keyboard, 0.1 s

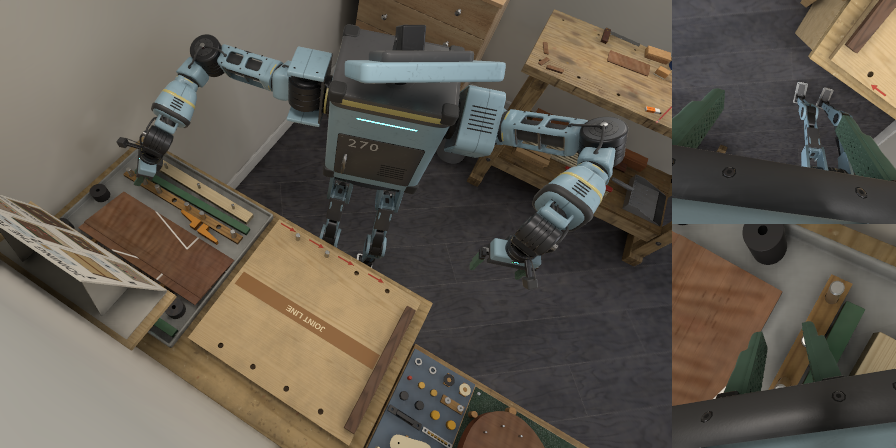R -566 1175 778, -54 84 -10, -16 1 99, 36. L 502 946 390, 0 100 0, -98 0 18, 110. Base. Camera 1267, 8 88 47, 100 -9 0

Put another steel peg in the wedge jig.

R> a15 f1 w15 q1
